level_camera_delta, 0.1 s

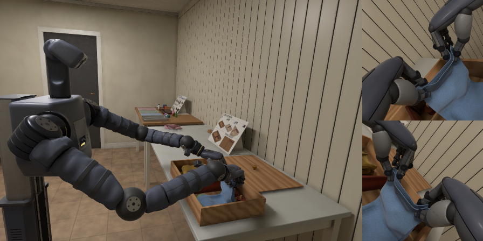R 242 459 866, 29 89 34, 58 -45 68, 0, tips 17 40 125, 23 53 126, 4 49 126, -12 47 122, -28 49 109. L 212 457 960, 43 89 -13, -86 45 25, 0, tips 16 -40 125, 22 -54 127, 5 -51 126, -13 -47 121, -28 -49 110. Base. Camera 605, 1 21 98, 100 -4 0

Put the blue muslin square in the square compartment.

R496512499500500500500t503538479i495475488m501488493r500501500l500500500 L496513499500500500500t505459478i496527488m500510494r500500500l500500500 B500500500
